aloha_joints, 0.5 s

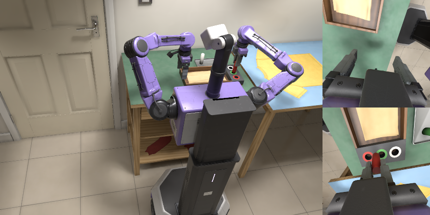R joints 114 69 86 106 -29 -132 -2, 462 -333 129, 1 0 -100, 100 -2 1, 23. L joints 146 20 58 107 -15 -89 -2, 400 38 141, 0 0 -100, -100 3 0, 94. Torso joints 578. Base. Camera -820 470 1087, 70 -19 -69, -20 -98 6
[2.550, 0.357, 1.019, 1.865, -0.253, -1.549, -0.026, 1.00, 1.991, 1.213, 1.494, 1.847, -0.498, -2.307, -0.044, 0.24, 0.578, 0.000, 0.000, 0.000]

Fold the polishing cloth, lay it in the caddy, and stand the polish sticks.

[2.553, 0.356, 1.020, 1.865, -0.251, -1.551, -0.025, 1.00, 2.020, 1.322, 1.475, 1.950, -0.466, -2.341, -0.022, 0.00, 0.577, 0.000, 0.000, 0.000]
